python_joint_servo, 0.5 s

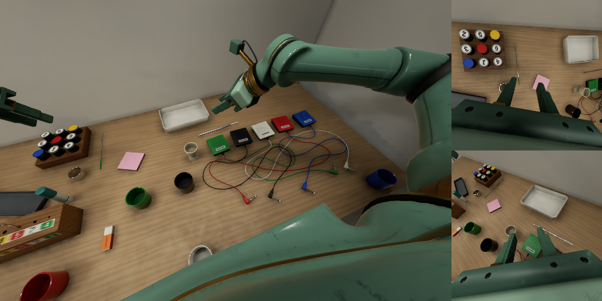R joints 95 62 -84 126 87 -58 40, 506 -150 1020, 50 51 -70, 72 -70 0, 42. L joints 78 47 -43 79 113 -115 46, 620 330 1026, 30 -26 -92, -29 -94 17, 42. Torso joints 286. Base. Camera 154 -27 1311, 53 -21 -82, -37 -93 0
right.servo_j([1.654, 1.078, -1.471, 2.207, 1.526, -1.021, 0.701])
right.gripper.move(0.042)
left.servo_j([1.364, 0.813, -0.758, 1.376, 1.981, -2.003, 0.798])
left.gripper.move(0.042)
torso.move(0.286)
base.move(0.000, 0.000, 0.000)

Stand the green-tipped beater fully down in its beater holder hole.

right.servo_j([1.653, 1.079, -1.470, 2.206, 1.527, -1.019, 0.699])
left.servo_j([1.275, 0.661, -0.880, 1.218, 1.662, -1.856, 0.910])
